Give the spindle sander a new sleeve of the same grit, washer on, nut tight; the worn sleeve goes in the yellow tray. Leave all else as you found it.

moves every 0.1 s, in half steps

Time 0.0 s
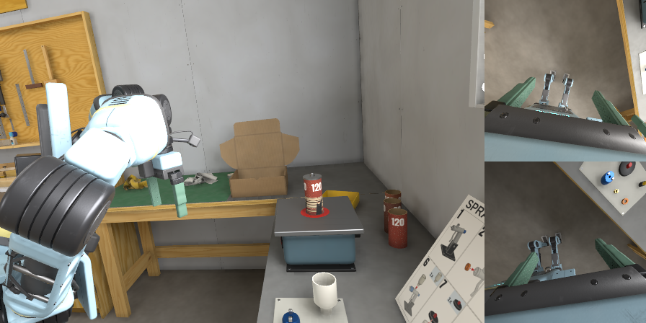C512 R450559410500600500566500425110e442527336 L417547476500600500567500425110e356528507

hold
R500496500 L500496500
R498488499e503492499 L498488499e499490497
R498476499e503480499 L499476497e497478496
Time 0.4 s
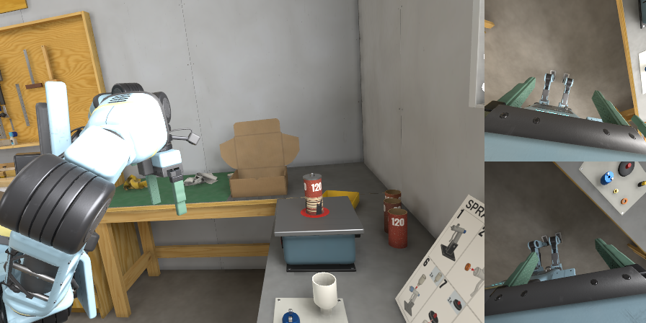C512 R450557410500600500567500425110e442526336 L416545475500600500567500425110e356527507

R498466499e501470498 L499466497e496466494
R500460500e498462499 L498458499e495460491
R500450500501500498500e496458500 L500450500e495456487
R500448500e495458502 L500448500501500498500e496454485
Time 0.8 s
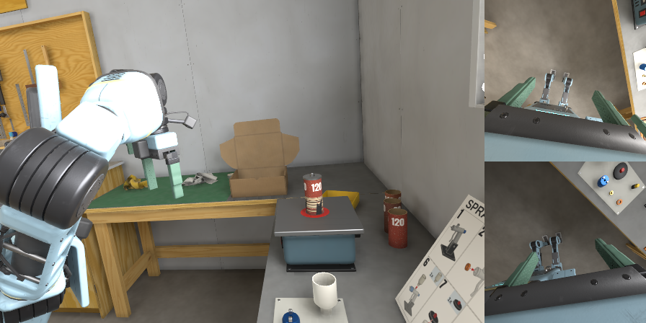C512 R450546410501600501567500425110e441518336 L416534475501600500567500425110e355519505

R501454498e496460500 L500454500e494458489
R500462500e498462499 L500462500e496462494
R500462500e498460499 L500462500e496460494
R500460500e496458500 L500460500e495458491
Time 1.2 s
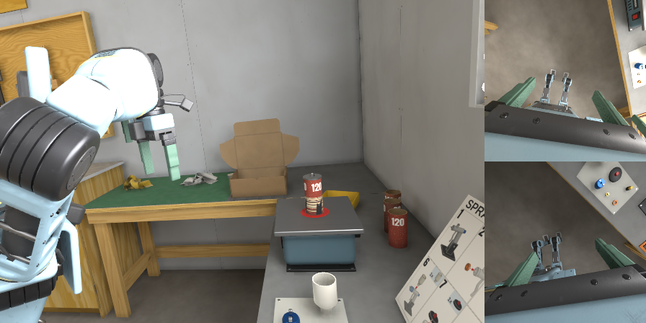C512 R450537410501600501567500425110e440509336 L416525475501600501567500425110e354510503

R500458500e496458500 L498456499e496458489
R498458499e496460500 L498458499e497460492
R498458499e496460500 L500460500e495460491
R500460500e496460500 L500462500e497460492
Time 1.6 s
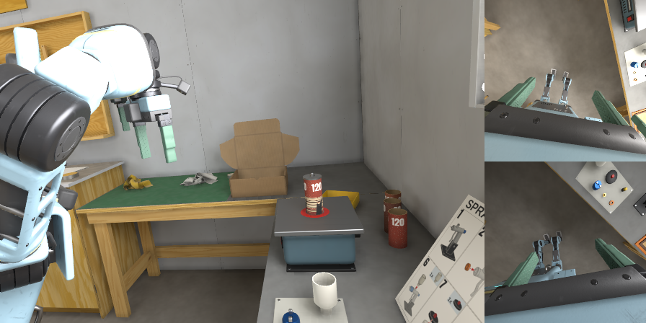C512 R449528410501600501567500425110e439500337 L416516475501600500567500425110e353501501

R500464500e496460498 L500462500e496462494
R500462500e495458497 L500460500e496460494
R500456500e494454499 L500456500e496456489
R500458500e495454497 L500458500e495458491
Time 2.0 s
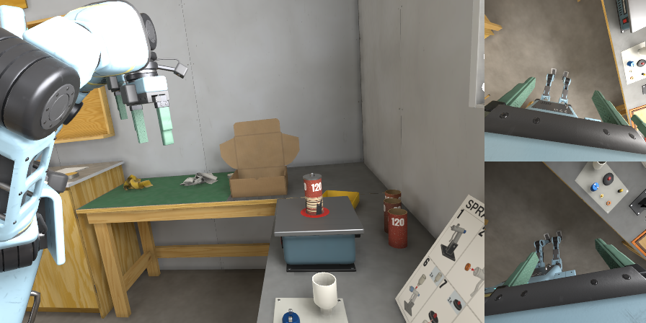C512 R449519410501600501567500425110e438491337 L416507475501600501567500425110e352492499

R500458500e493454497 L498458499e495458491
R500458500e492454498 L500458500e495458491
R500462500e493454497 L502462501e497460492
R502466501e493452497 L502468501e498464495
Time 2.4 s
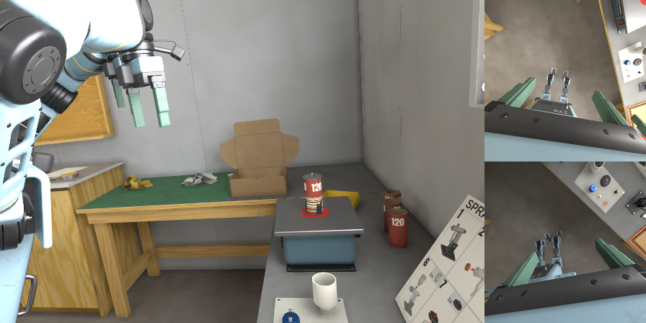C512 R449510409501600501567500425110e437480336 L416498475501600501567500425110e351482497

R504476502e495454497 L503476504e495466497
R504488502e498470499 L503488504499500502500e496478498
R503498504499500502500 L505500504
R504504502
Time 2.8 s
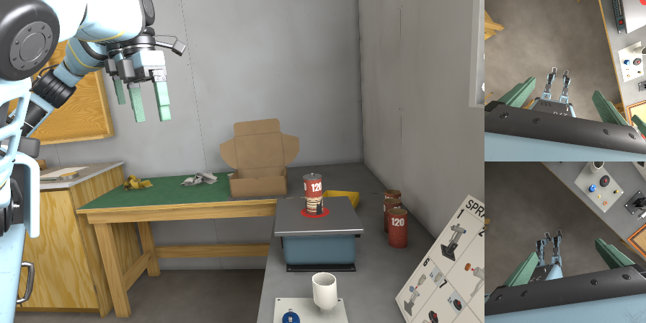C512 R450509410499600500567500425110e436474336 L417497476500600500567500425110e351478496

hold
hold
R496496498
hold
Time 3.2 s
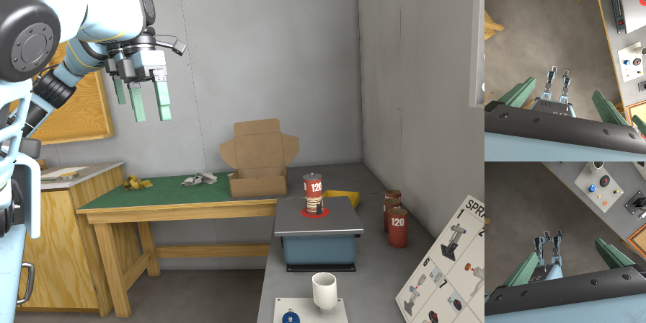C512 R450508410500600500567500425110e436474336 L417496475500600500567500425110e351478496

B505500496
B513500490
B521499482
B530498475
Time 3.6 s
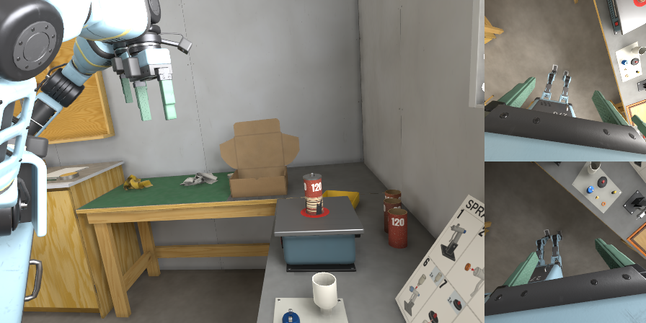C512 R455508409500600500564500423110e438474336 L424496476501600500564500423110e358478499

B539498468
B546498462
B552497456
B558496452
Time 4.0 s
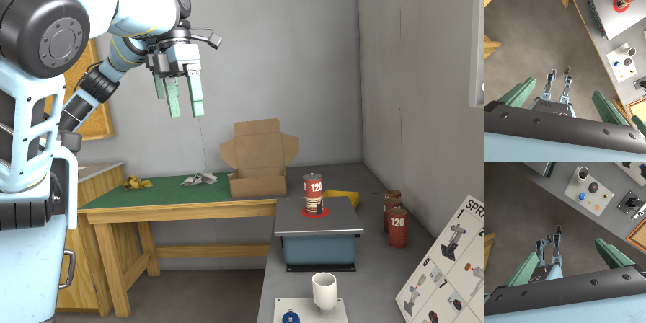C512 R471508408500600500554500416110e445474337 L448496478501600500554500416110e383478507

B562495448
B566495445
B568495444
B569495442
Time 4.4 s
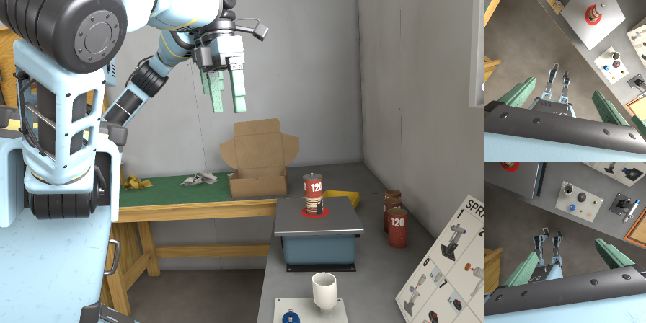C512 R494508402500600500539500408110e456474337 L483496475500600500539500408110e423478515

B569495442
B568495443
B565495445
B562495448
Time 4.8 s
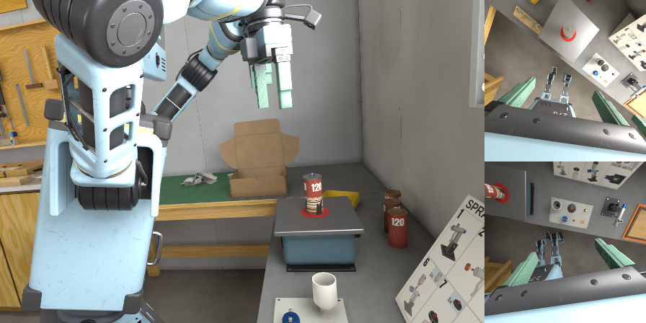C512 R515508392500600500522500403110e466474334 L518496466500600500522500403110e465478515

B557496452
B552496457
B546497462
B538498468
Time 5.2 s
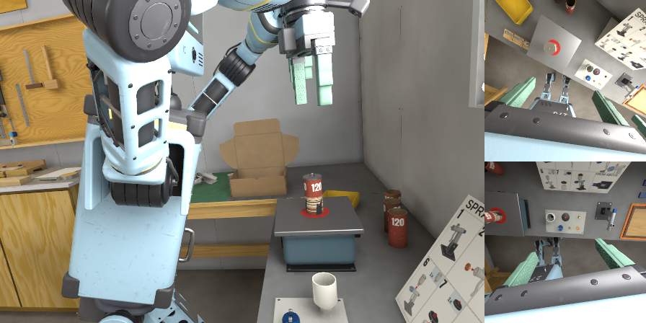C512 R530508382500600500510500400110e474474331 L542496455500600500510500400110e497478510

B530499474
B522499482
B513500489
hold
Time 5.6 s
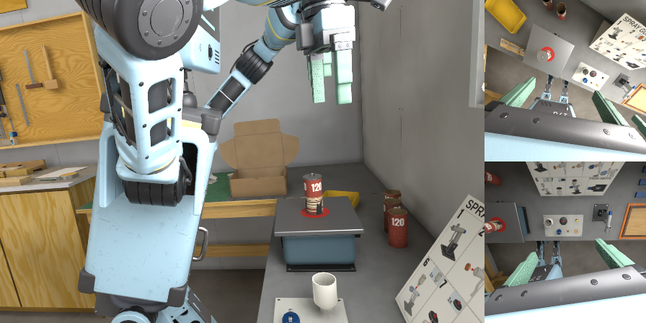C512 R535508378500600500505500400110e477474329 L550496450500600500505500400110e511478507

hold
L495502502500504500494 B500500500
L498520508500530500500
L503542517500560500489e509510542
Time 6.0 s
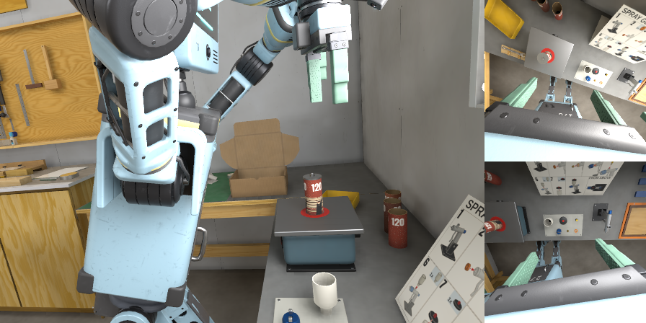C512 R534508378500600500505500400110e477474329 L549499451501600500489500401097e512479509

L502554523500576500500e509512551
L497552525500580500493e507514552
L495552524500580500500e511520547
L498556523500582500493e516530545
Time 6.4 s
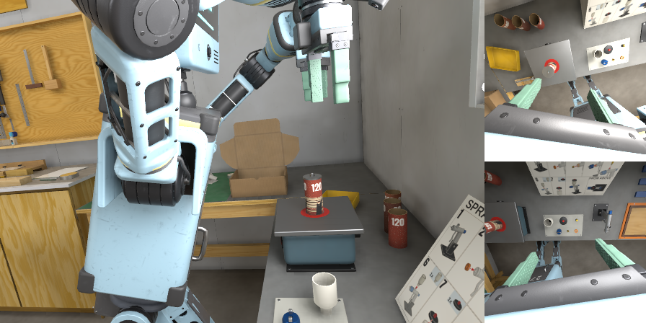C512 R534508378500600500505500400110e477474329 L549511456501600500435500424083e515482520

L500556524499582502500e513528544
L500556524499582502493e510526540
L498554523500582500500e511530538
L497554525500582500493e517540534
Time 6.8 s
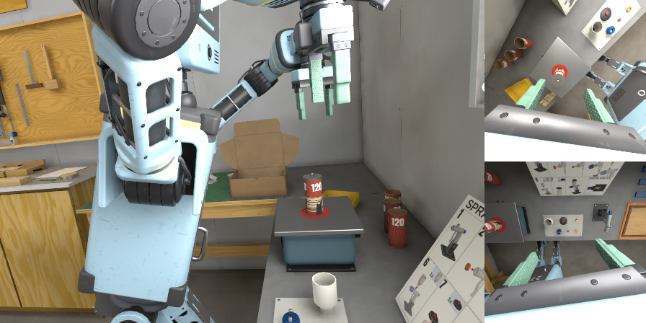C512 R534508378500600500505500400110e477474329 L549523461500600500403500477069e517489529

L498554523500582500500e515542534
L500556524500582500493e515546534
L500556524500582500500e513548533
L500552524500582500493e510542531
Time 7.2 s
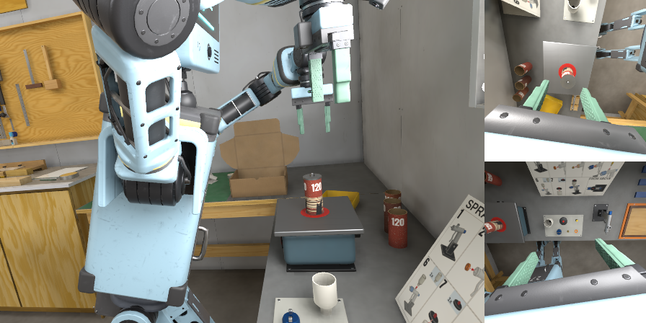C512 R535508378500600500505500400110e477474329 L548536467500600499408500538055e520498536

L497560525502582501500e510548527
L498550523500582500493e504540529
L500554524500582500500
L499560526500582500493
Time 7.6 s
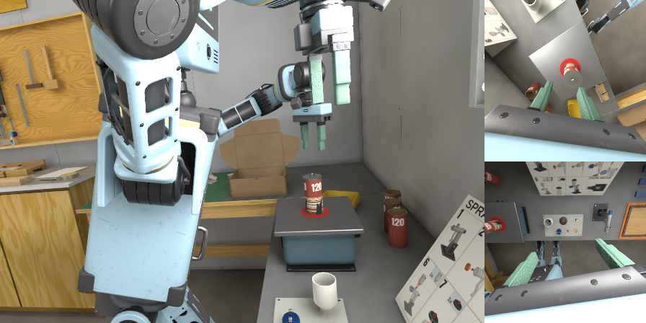C512 R534508378500600500505500400110e477474329 L548548472500600500447500585041e522509543

L498552523500582500500
L498554523500582500494e498542528
L499552522500578500500e497538525
L499548522500570500500e494530522
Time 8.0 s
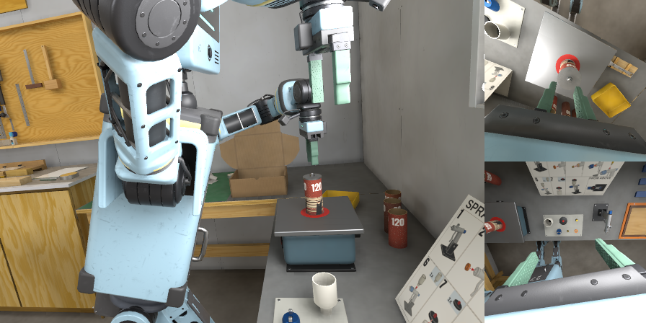C512 R535508378500600500505500400110e478474329 L548560477500600500504500600034e522519548

L499526513500542500500e496516514
hold
hold
L501498498500500500500
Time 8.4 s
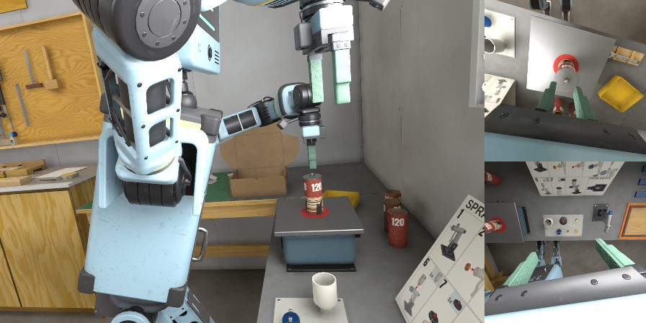C512 R535508378500600500505500400110e477474329 L548562478500600500516500599034e521521550

hold
hold
hold
L498516504500502500492
L496530505
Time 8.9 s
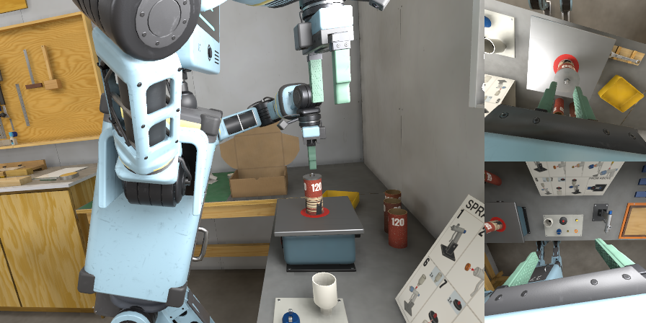C512 R534508378500600500505500400110e477474329 L548563478500600500517500599026e521521550

L496536505
L499530502
L500518500
hold
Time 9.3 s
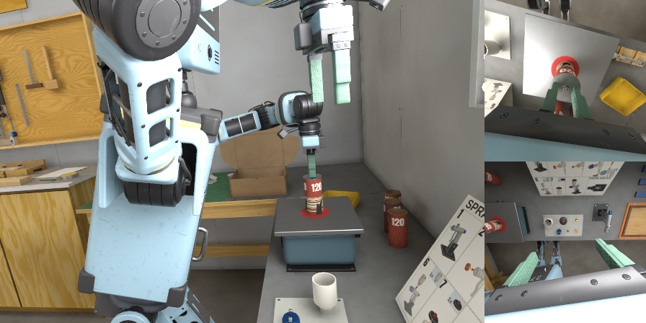C512 R535508378500600500505500400110e477474329 L547569479500600500517500598026e521525551

hold
L500500500500500500474
hold
hold
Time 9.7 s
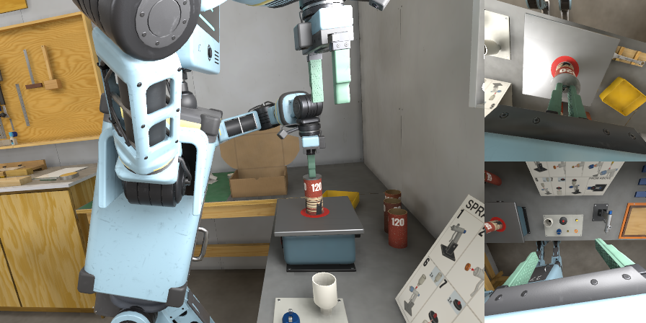C512 R535508378500600500505500400110e477474329 L547569479500600500517500598012e521525551

hold
hold
hold
L500498500500456500500
L500498500500410500500e497490501
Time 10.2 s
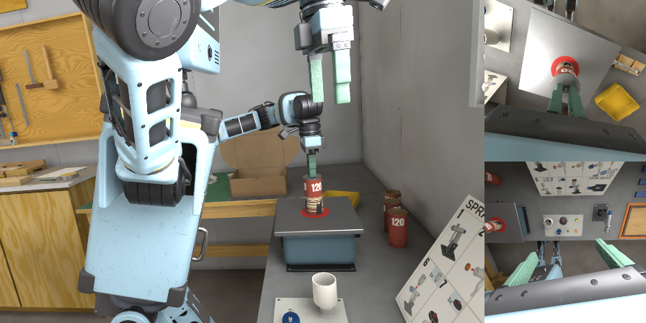C512 R535508378500600500505500400110e477474329 L547569479500600500495500600012e521525551

L500498500501390498500
L500498500501390498500
L501498498500390500500e498486499
L501498498500390500500
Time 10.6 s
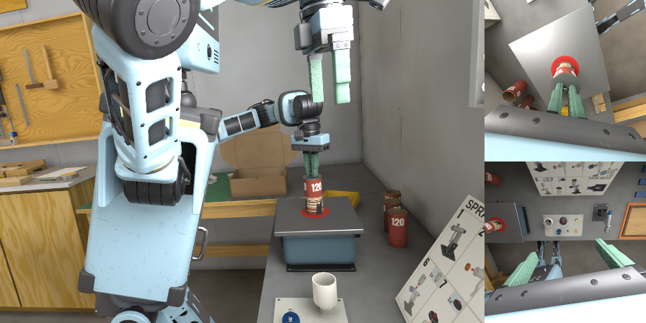C512 R534508378500600500505500400110e477474329 L547569479500600500423500564012e520523552

L501498498501390498500
L501498498501390498500
L501498498500390500500e498486499
L501498498500390500500
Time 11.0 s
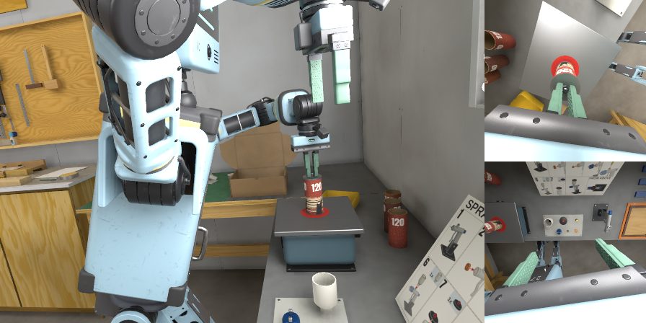C512 R534508378500600500505500400110e477474329 L547569479500600500401500486012e520520552

L501498498500390500500
L501498498500390500500e498486499
L501498498500390500500
L501498498502388501500
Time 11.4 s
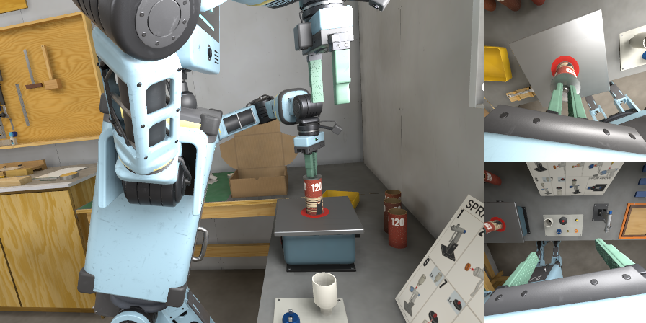C512 R534508378500600500505500400110e477474329 L547569479500600500443500418012e520518552

L501498498502390501500e497480496
L501498498500390500500
L501498498501390498500
L501498498501390498500
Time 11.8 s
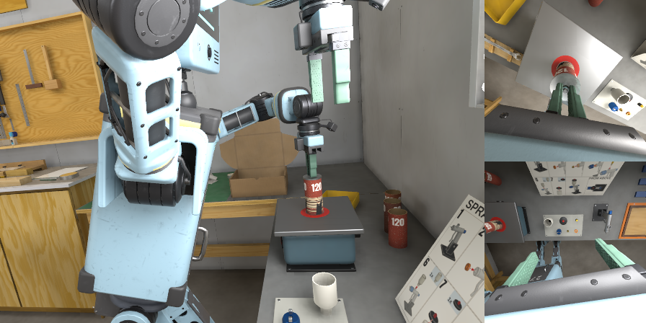C512 R534508378500600500505500400110e477474329 L547569479500600500522500402012e519515552

L501498498500390500500e496482498
L501498498500390500500
L501498498501390498500
L501498498500396500500
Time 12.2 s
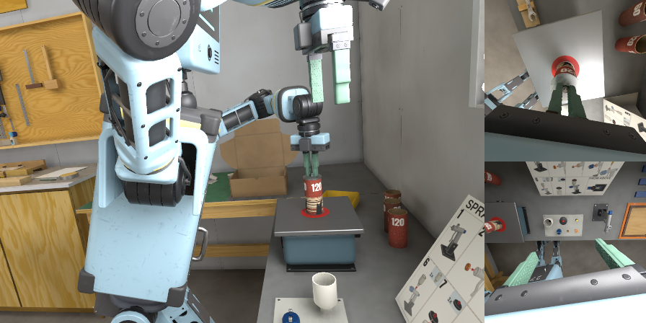C512 R534508378500600500505500400110e477474329 L547569479500600500586500450012e518512551

L501498498500428500500e497486496
L500498500500464500510
L500498500500486500500
hold
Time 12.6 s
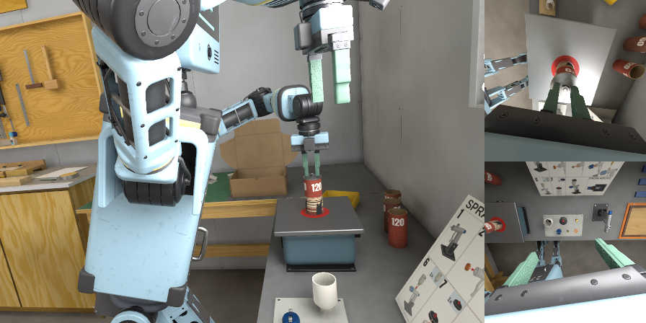C512 R535508378500600500505500400110e477474329 L547569479500600500597500474022e518510551

hold
L500502500
hold
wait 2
L500500500500548500500
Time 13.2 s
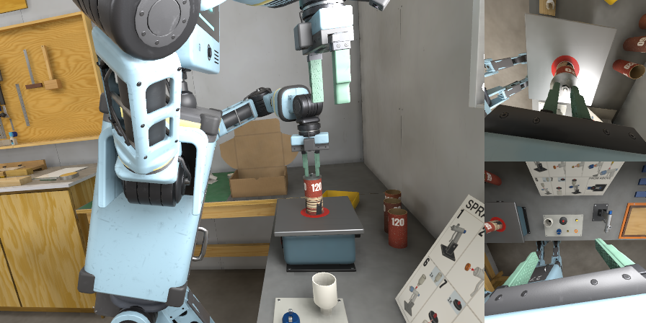C512 R535508378500600500505500400110e477474329 L547569479500600500596500474022e518510551

L500500500500598500500
L500500500500614500500e503514504
L500500500500614500500
L500498500500616500500e502508501
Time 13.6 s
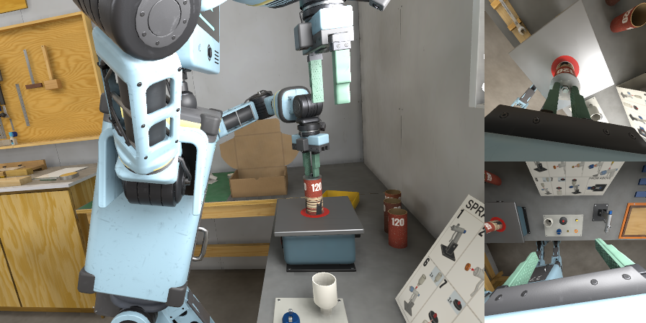C512 R535508378500600500505500400110e477474329 L547569479500600500550500413022e519514551

L500500500500618500500
L500500500500616500500
L500502500500616500500
L500500500500616500500e502510501
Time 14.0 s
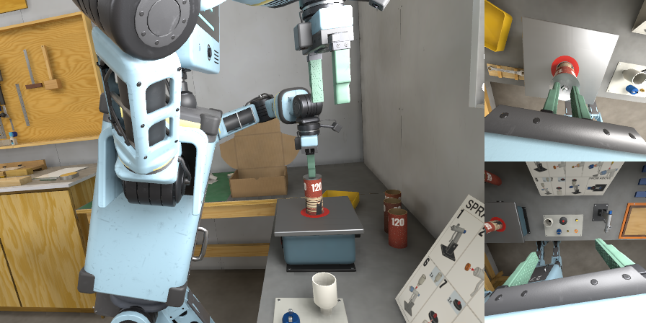C512 R535508378500600500505500400110e477474329 L547569479500600500465500406022e519517552

L500500500500616500500
L500500500500616500500
L500500500500616500500e503510499
L500500500500616500500
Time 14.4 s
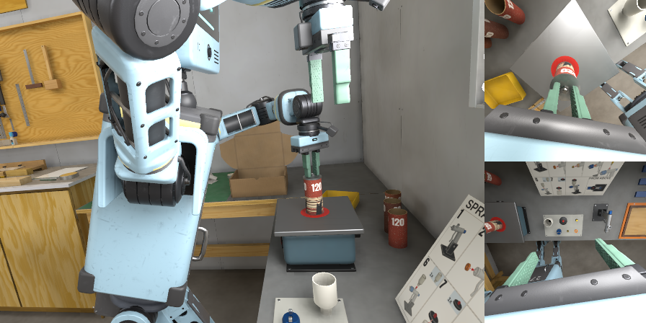C512 R535508378500600500505500400110e477474329 L547569479500600500406500466022e520519552

L500500500500618500500
L500500500500616500500e503510499
L500500500500614500500
L500500500500616500500
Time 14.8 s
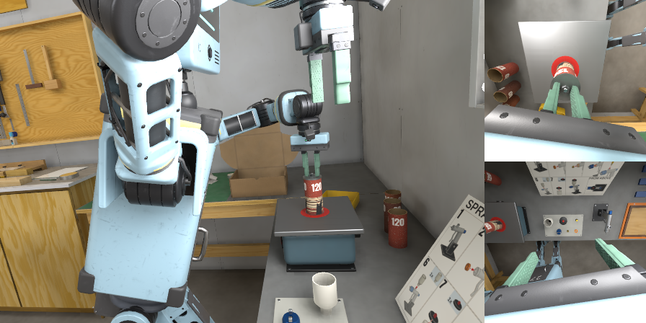C512 R535508378500600500505500400110e477474329 L547569479500600500414500550022e520522552

L500500500500616500500e501508498
L500500500500616500500
L500500500500618500500
L500504500500616500500e503508499
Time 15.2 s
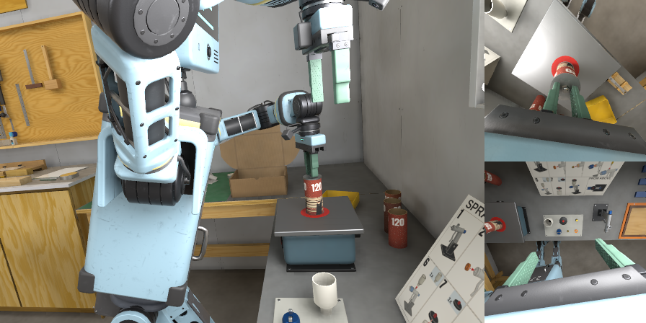C512 R534508378500600500505500400110e477474329 L547569479500600500483500599022e521525551

L500500500500616500500
L500498500500616500500
L500498500500608500478e501506498
L500500500500568500500
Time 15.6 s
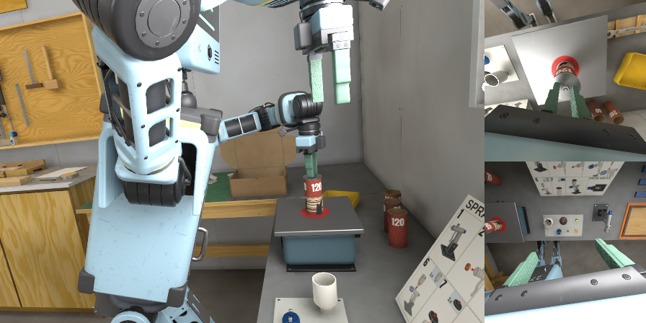C512 R534508378500600500505500400110e477474329 L547569479500600500563500578016e521526551

L500500500500526500500
hold
hold
hold
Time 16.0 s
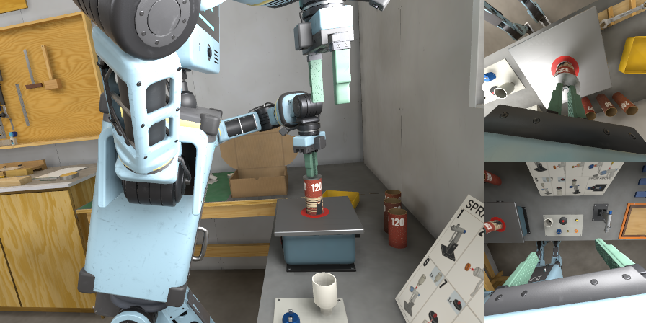C512 R535508378500600500505500400110e477474329 L547569479501600500571499570012e521526551

L500500500500452500500
L500500500500404500500
L500500500500386500500e497486501
L500500500500386500500
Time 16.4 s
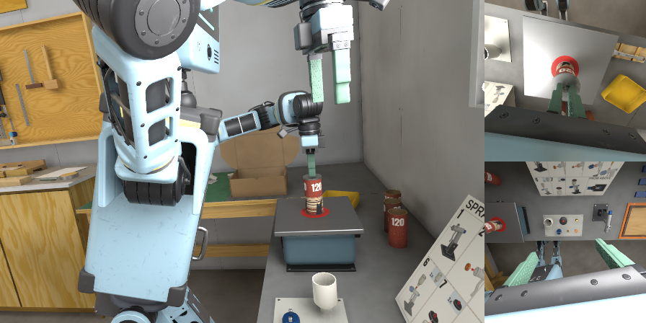C512 R534508378500600500505500400110e477474329 L547569479500600500512500599012e521525551

L500500500500386500500
L500500500500386500500
L498500499500386500500e498486499
L499500497501386498500
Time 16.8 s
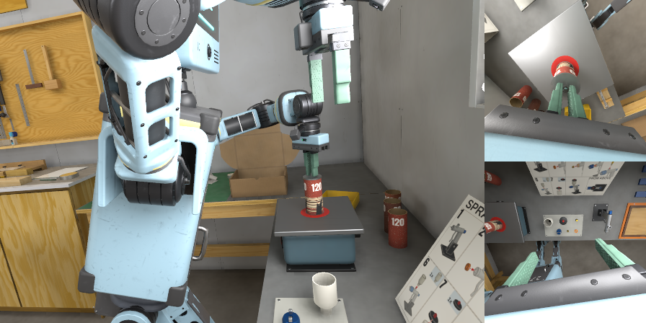C512 R535508378500600500505500400110e477474329 L547569479500600500432500574012e520523552

L499500497501386498500
L501500498500386500500e500492500
L501500498500384500500
L501500498500386500500e498486499
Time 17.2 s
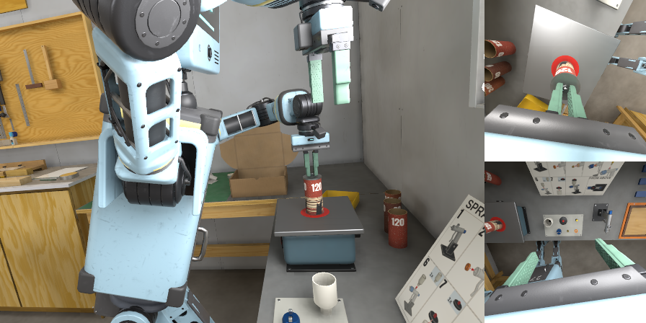C512 R534508378500600500505500400110e478474329 L547569479500600500400500496012e520521552

L501500498500386500500
L501500498500386500500
L501500498500386500500e498488499
L501500498500386500500
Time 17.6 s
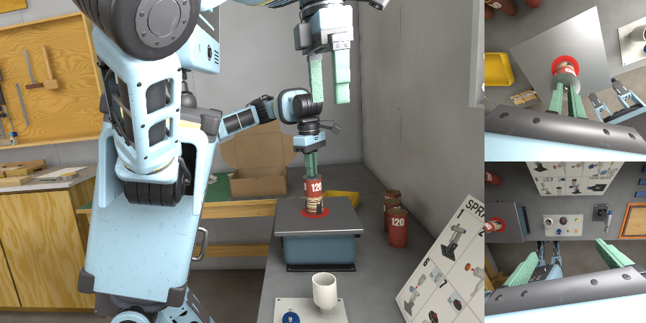C512 R534508378500600500505500400110e477474329 L547569479500600500437500422012e520518552

L501500498500384500500e496482498
L501500498500386500500
L501500498502386501500
L501500498502386501500e498482495
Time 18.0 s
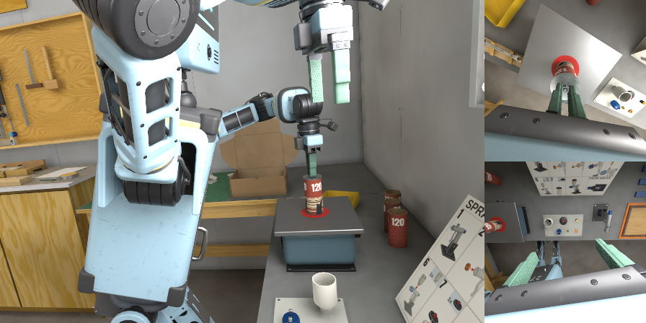C512 R534508378500600500505500400110e477474329 L547569479500600500518500402012e519515552

L501500498501386498500
L501500498501386498500
L501500498500386500500
L501500498500392500500e497484496
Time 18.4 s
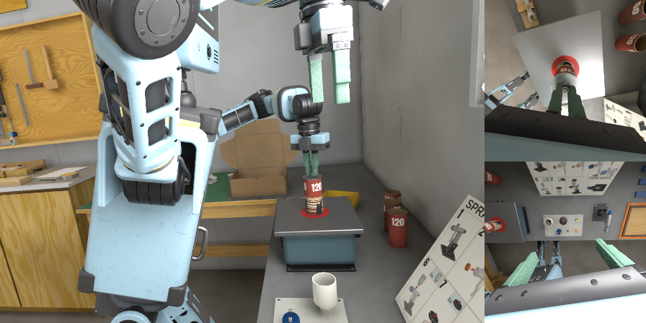C512 R534508378500600500505500400110e477474329 L547569479500600500586500449012e518512551

L500500500500424500500
L500500500500462500510
L500500500500486500500
hold
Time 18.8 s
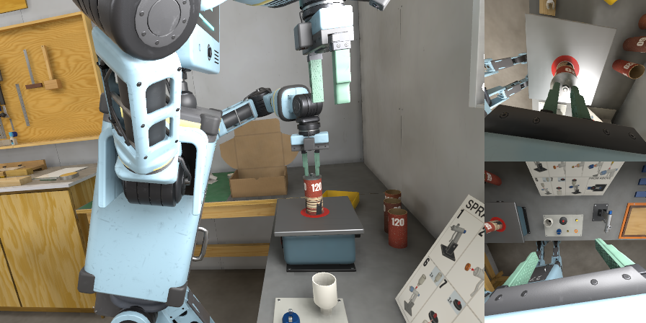C512 R534508378500600500505500400110e477474329 L547569479500600499597500474022e518510551

hold
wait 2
L500500500500548500500
L500500500500598500500e503508499
L500500500500614500500
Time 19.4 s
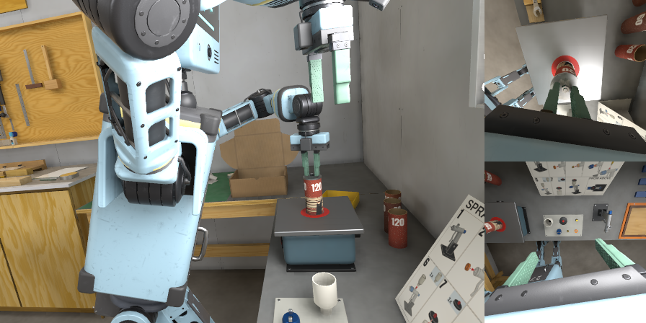C512 R534508378500600500505500400110e477474329 L547569479500600500581500442022e518511551

L500500500500616500500
L500502500500616500500
L502500501500616500500e504514502
L500500500500616500500
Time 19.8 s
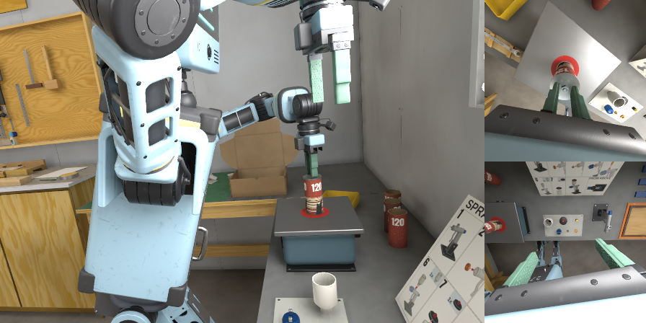C512 R535508378500600500505500400110e477474329 L547569479500600500508500400022e519515552

L500500500500616500500e503510499
L500498500500616500500
L500502500500616500500
L500504500500616500500e504512497
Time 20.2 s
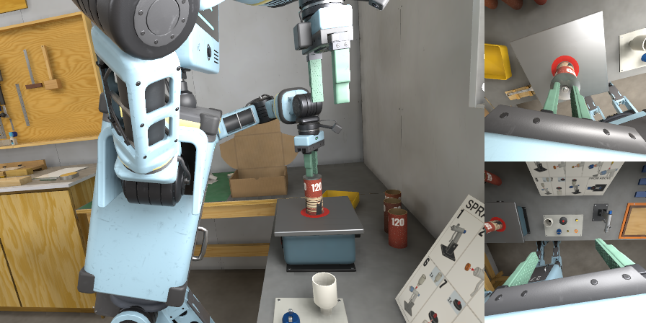C512 R534508378500600500505500400110e477474329 L547569479500600500429500429022e520518552

L500500500500618500500
L500498500500616500500
L500500500500616500500
L500500500500616500500e504508497
